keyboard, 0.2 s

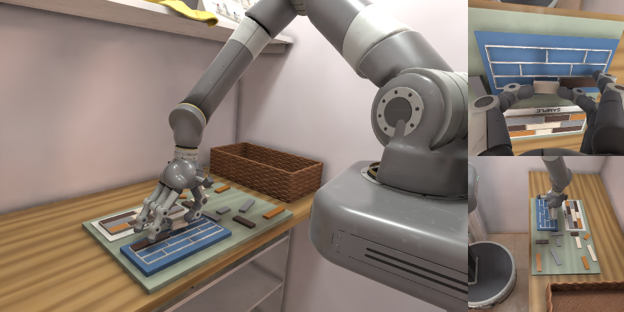R -125 382 697, -8 99 -8, -69 -12 -71, 39, tips 0 -32 159, 30 95 175, 0 30 161, -30 96 176. Base. Camera 441, 2 27 96, 100 -6 0

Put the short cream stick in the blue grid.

> a2 r1 s2 x15
